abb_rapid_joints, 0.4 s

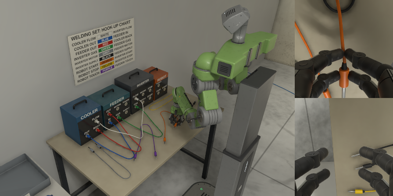R joints 39 -16 73 52 128 138 -1, 403 -460 170, 0 0 -100, 0 100 0, 44, tips 18 -30 147, 18 30 146, -18 30 146, -18 -30 146. L joints -34 -35 68 64 40 -119 95, 358 8 77, 0 -1 -100, -94 -35 0, 0, tips 19 7 147, 18 -8 147, -18 -12 145, -18 13 146. Torso joints 840. Base. Camera -481 1263 1227, 56 -63 -53, -74 -67 1
T_ROB_R: MoveAbsJ [39.2,-16.4,72.7,51.8,127.8,137.8,-1.2], vmax, fine, tool0;
T_ROB_R: g_MoveTo 44.1;
T_ROB_R: Set_thumb [18.3,-29.8,146.8];
T_ROB_R: Set_index [18.4,30.2,146.4];
T_ROB_R: Set_middle [-18.4,30.2,146.4];
T_ROB_R: Set_ring [-18.4,-30.2,146.4];
T_ROB_L: MoveAbsJ [-34.1,-35.0,68.3,63.5,40.5,-118.7,94.9], vmax, fine, tool0;
T_ROB_L: g_MoveTo 0.0;
T_ROB_L: Set_thumb [18.9,7.3,147.3];
T_ROB_L: Set_index [18.4,-7.6,147.0];
T_ROB_L: Set_middle [-18.4,-11.7,145.4];
T_ROB_L: Set_ring [-18.4,13.1,145.6];
Set_torso [840.5];
Set_base [0.0,0.0,0.0];

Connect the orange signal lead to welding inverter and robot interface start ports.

T_ROB_R: MoveAbsJ [39.2,-16.5,72.6,52.0,127.9,137.6,-1.1], vmax, fine, tool0;
T_ROB_R: g_MoveTo 44.0;
T_ROB_R: Set_thumb [18.3,-30.7,147.0];
T_ROB_R: Set_index [18.4,29.9,146.3];
T_ROB_R: Set_middle [-18.4,29.9,146.3];
T_ROB_R: Set_ring [-18.4,-30.6,146.8];
T_ROB_L: MoveAbsJ [-35.1,-30.9,75.3,66.1,50.7,-134.2,73.7], vmax, fine, tool0;
T_ROB_L: Set_thumb [17.9,-22.7,127.3];
T_ROB_L: Set_index [18.4,33.6,116.7];
T_ROB_L: Set_middle [-18.4,25.9,120.9];
T_ROB_L: Set_ring [-18.4,-25.1,121.0];
Set_torso [841.5];
Set_base [-0.1,0.0,0.0];
